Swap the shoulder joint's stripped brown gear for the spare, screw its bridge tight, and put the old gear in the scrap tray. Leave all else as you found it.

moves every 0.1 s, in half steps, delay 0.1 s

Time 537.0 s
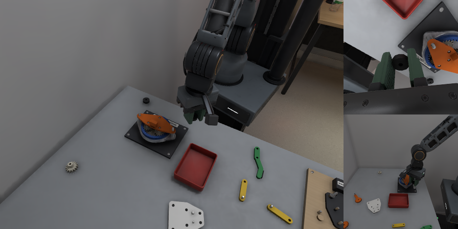C547 R523613356499600500411499454024e551509413

R539524511500462498500
R531532510500462500500
R523542508500462500500
R516548507500462500500
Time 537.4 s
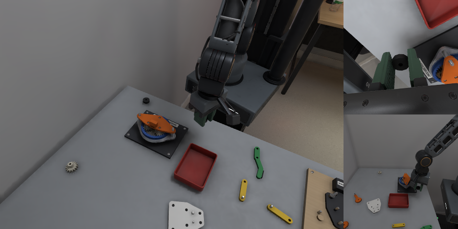C547 R529620358499600500427499431024e552509412

R508556505500462500500
R504560502500464500500
R500556500500468500500
R500548500498474500500
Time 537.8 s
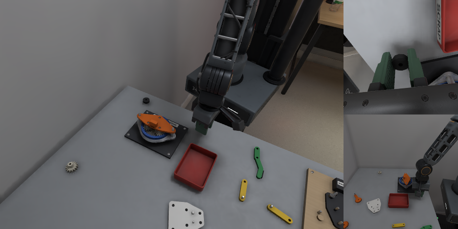C547 R531632359499600500447500415024e548512402

R500534502498484500500
R500524502
R500512500500498500500
hold
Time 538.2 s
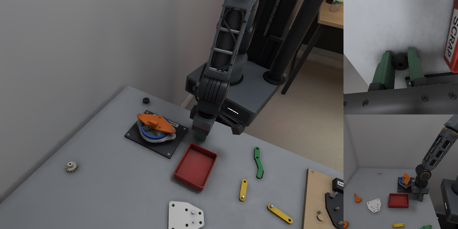C547 R531637359500600499454499411024e546515398

hold
hold
R500500500500500500515
R500500500500500500512
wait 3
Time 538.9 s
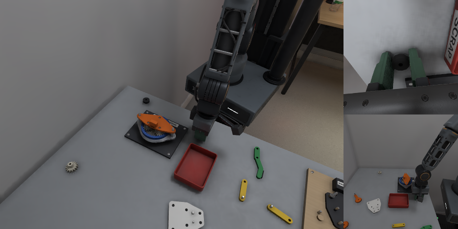C547 R531637359500600499454499411032e546515398

hold
R500484500
R498454500
R490426499
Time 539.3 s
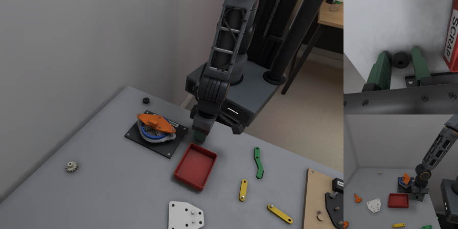C547 R530633359500600499454499411036e548513401

R478410496
R458414495500502500500
R434430493
R412454491
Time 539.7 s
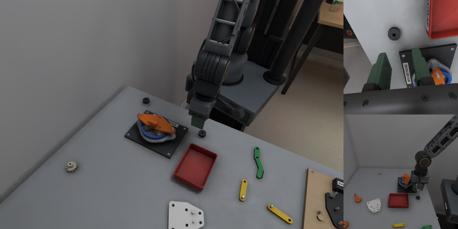C547 R522616358499600499453499412036e551509413

R400476491
R396490490
R394498490
R404506493
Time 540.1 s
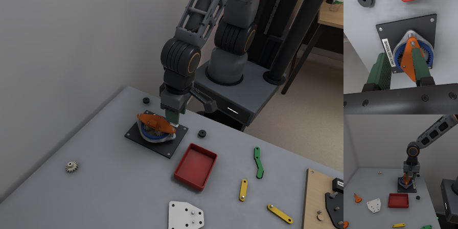C547 R502612356500600499453499412036e543511409

R422514494500502502500
R450514496
hold
hold
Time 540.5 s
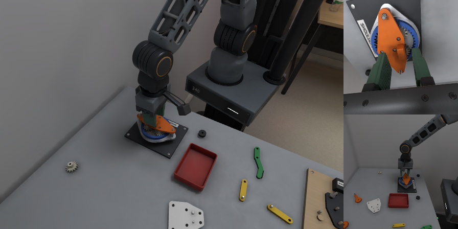C547 R490614356499600499452499412036e536514405

R500502500
hold
hold
hold
R502514500502500500500
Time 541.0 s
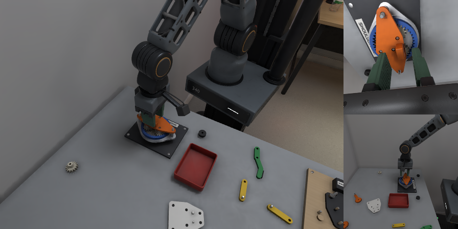C547 R490614356499600499452499412036e536514405

R502528500
R502534500
R500528500
R500516500
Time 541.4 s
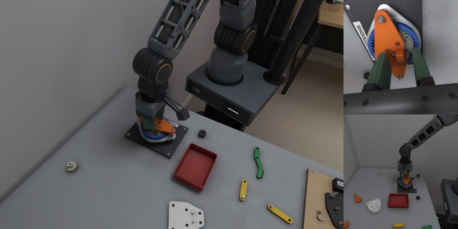C547 R491620356499600500452500412036e534516402

R500506500
hold
hold
R500500500500500498471
hold
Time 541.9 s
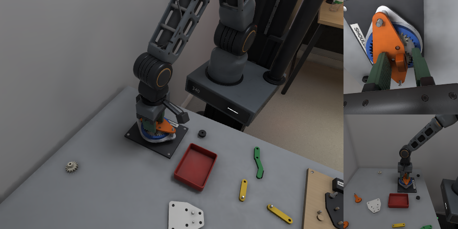C547 R491621356499600500453500412036e534516402

R500500500500500500500
hold
hold
hold
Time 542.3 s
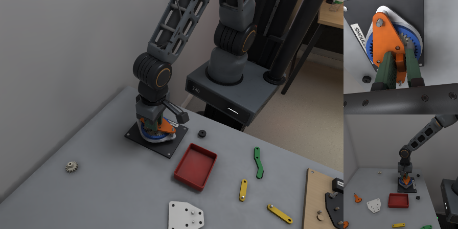C547 R491621356499600500453500412012e534516402

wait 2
R500496500
R500482500
R500468500
R502456504
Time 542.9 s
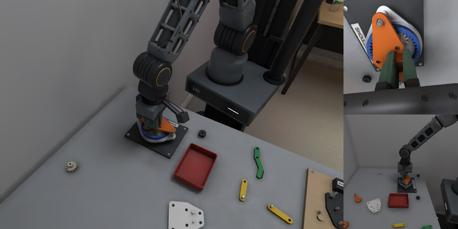C547 R491619356499600500453500412011e535515403

R507454513
R521464546
R538482579
R547504596
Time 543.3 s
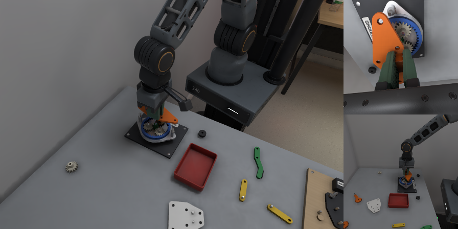C547 R494611362499600500453500412011e542511412

R547524594
R537558573
R524584548
R512592523
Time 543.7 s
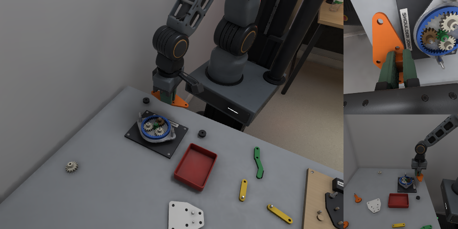C547 R502617378499600500453499412011e546509418

R505580508
R502556502
R500534502
R500514502
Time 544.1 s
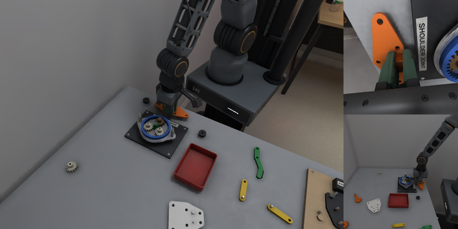C547 R503634380500600500453500412011e536513409

R500504500
hold
hold
R500500500500500500514
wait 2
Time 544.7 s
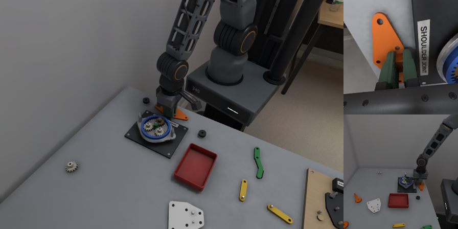C547 R503635380499600500453500412011e536513409

hold
hold
hold
R500496500500502500500
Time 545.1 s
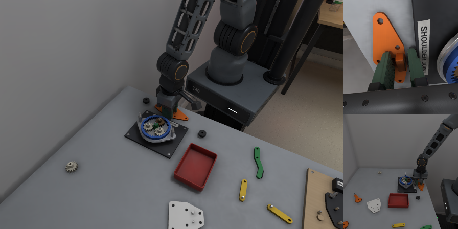C547 R503635381499600500453500412025e536513409

R500476500498506500500
R500456500498512500500
R498454500496524502500
R498464498494534504500
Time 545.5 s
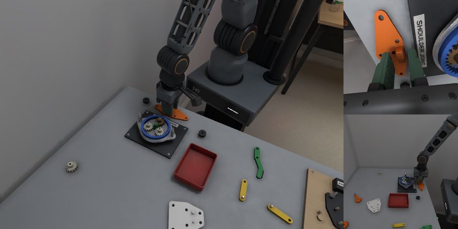C547 R503628381499600498445498417025e541511413

R498470498492538503500
R498470498492538501500
R498470498492540501500
R498472498490540501500
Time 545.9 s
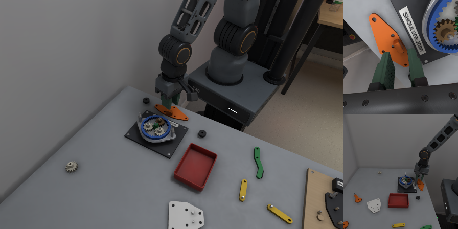C547 R503623380496600494426493433025e545509417

R498474496490540501500
R496476494490538499500
R497476492490538499500
R495478490490538499500
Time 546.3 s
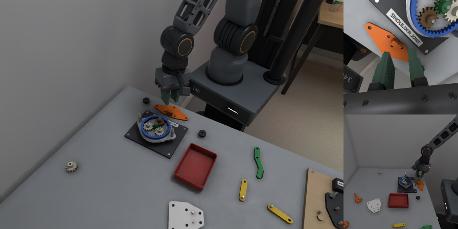C547 R503618379493599488410489457025e550508422

R495482488490538497500
R493486485490538497500
R491486483488540497500
R491488481488538497500
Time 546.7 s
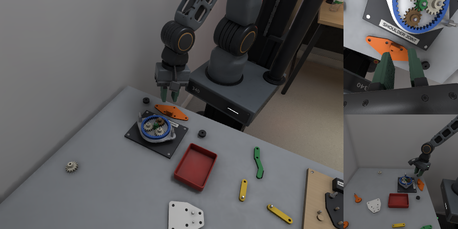C547 R501613376490598482401488488025e553507424

R490492479488538497500
R490496477488538497500
R490498477486538495500
R488500477486538495500
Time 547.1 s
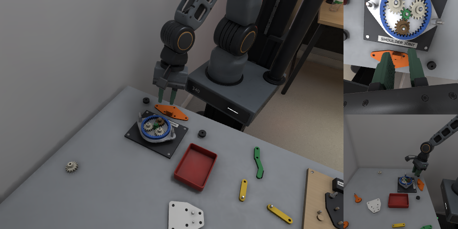C547 R499612372487596476402491517025e552507423

R489508481486538493500
R493514485488536493500
R496518494488532495500
R498516498490524497500
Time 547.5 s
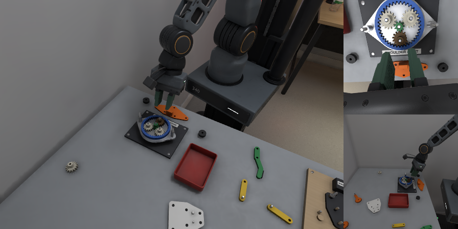C547 R498614368485595472408497540025e550508422

R500510500494514498500
hold
hold
R491512483500500500500
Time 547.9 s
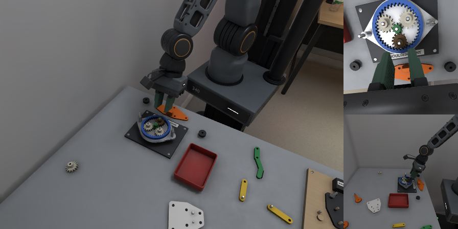C547 R498616368484594470412500548025e549508421

R484524467
R483530465
R490526477
R493524487
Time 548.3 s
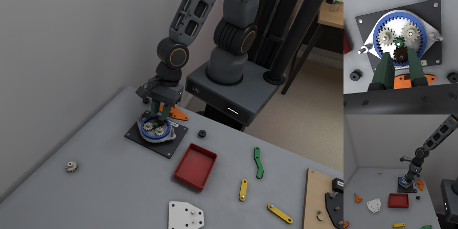C547 R495621362484594470412500548025e542510414

R495522492
R498516496
hold
hold
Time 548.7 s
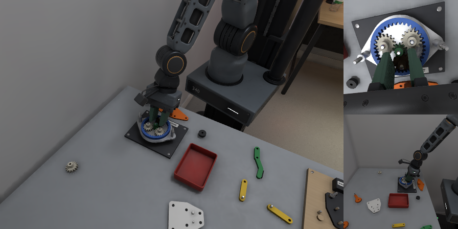C547 R494624361484594470412500547025e540511411

hold
R500500500500500500483
hold
hold
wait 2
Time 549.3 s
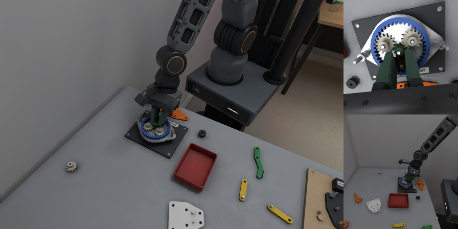C547 R494624361484594470412500548012e540511411

hold
R500496500
R500482500500500500490
R500468500
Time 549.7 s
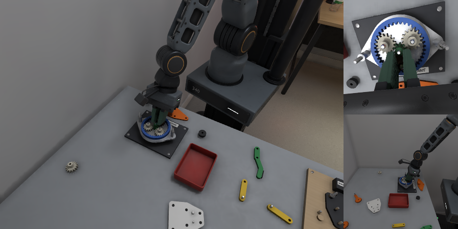C547 R494623361484594470412500547011e541511412

R500460500
R498458496
R493450487
R484444471
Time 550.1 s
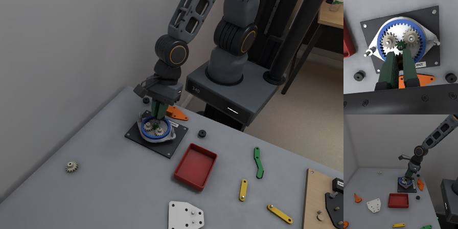C547 R494614360483594470412500548011e546509417

R468460441
R454482414
R445498400
R445500398498500500500
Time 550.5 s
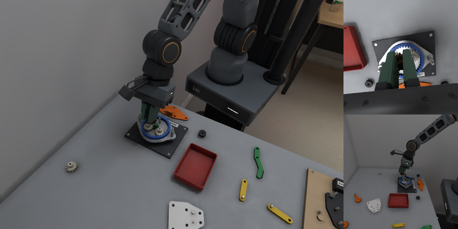C547 R485608345484594471412500548011e540512409

R447502398
R446504396
R445512398
R449526404
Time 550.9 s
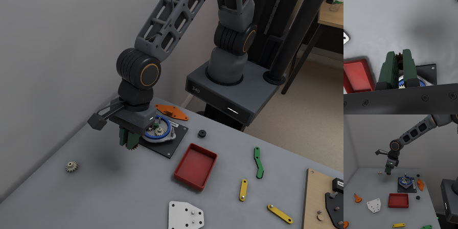C547 R474609324484594470412500548011e529522394

R462558425
R472586448
R486594475
R497582492
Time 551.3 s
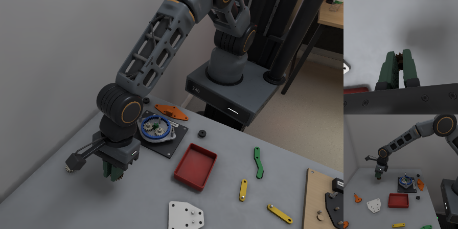C547 R467624312484594470412500548011e521535383

R502558500
R500536502
R500516502
hold
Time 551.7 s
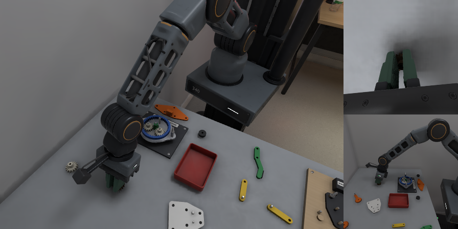C547 R467632312483594470412500548011e520538380

hold
R500504500500500500525
hold
hold
hold
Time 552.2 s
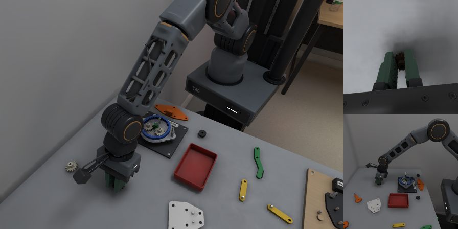C547 R467633312483594470412500548025e519539380

hold
hold
R500494500
R500468500500504500500
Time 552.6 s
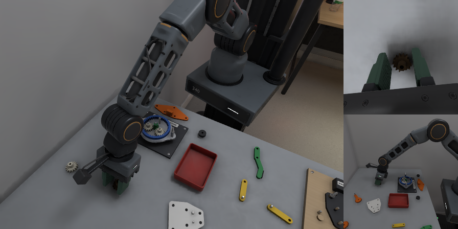C547 R467632312483594469412500548036e519539380

R496442502500512498500
R488430505502524498500
R477434510504532498500
R467446518502536498500
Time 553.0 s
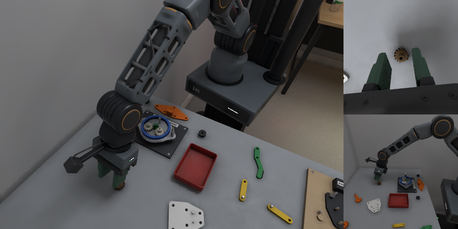C547 R466621313481594472418500558036e521535383

R454460525502538498500
R437476533502540498500
R427488537502540500500
R423498540500538500500
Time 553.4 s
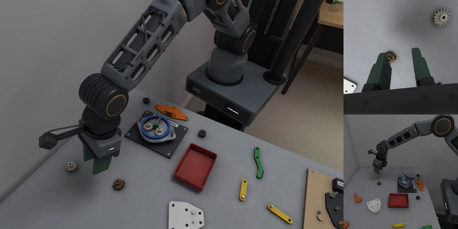C547 R453613319474595481441500580036e519534385

R423504540500538502500
R433518537500538502500
R450534528500536504500
R473548516498532504500
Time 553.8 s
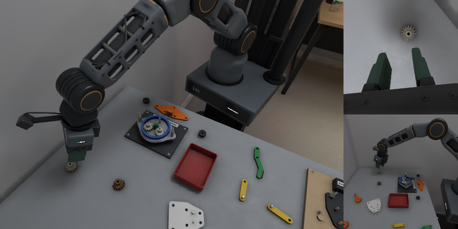C547 R439617327469594488464500593036e512540386

R487548507498526504500
R498530502500514502500
R500512500
hold
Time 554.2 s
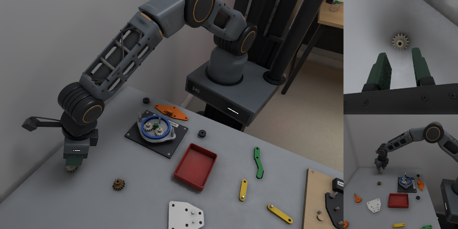C547 R438623328466594491476500597036e511543384

hold
R482510497500504500489
R469522492500508500500
R467530491
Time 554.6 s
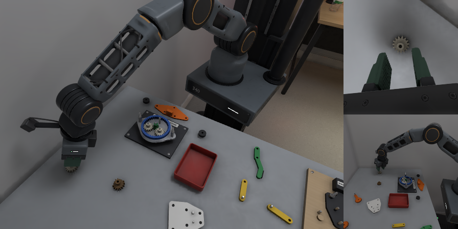C547 R434625327466594492478500598036e509547383

R476526494500504500500
R486524499
R490524499
hold
